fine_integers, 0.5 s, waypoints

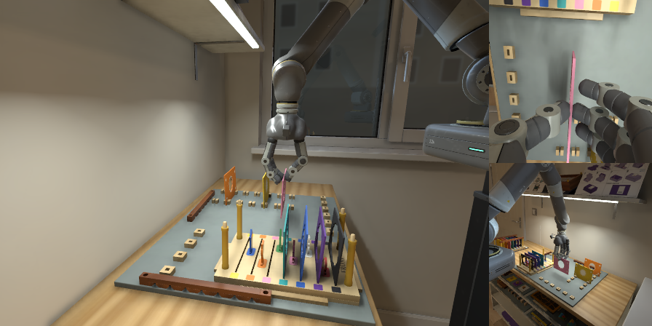R 509 -149 163, 0 -1 -100, 97 -24 0, 0, tips 0 -11 175, 30 18 178, 0 10 175, -30 18 178. Base. Camera 652 612 361, -3 -98 -21, -100 3 1
50896,-14933,16262,24646,19316,-150,0,0,-1104,17484,3034,1842,17839,0,983,17485,-3034,1839,17839,0,0,0

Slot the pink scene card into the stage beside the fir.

56512,4311,16284,24574,19246,-348,0,0,-97,17022,3034,1786,17778,0,-169,16959,-3034,1782,17778,1,-1,-3
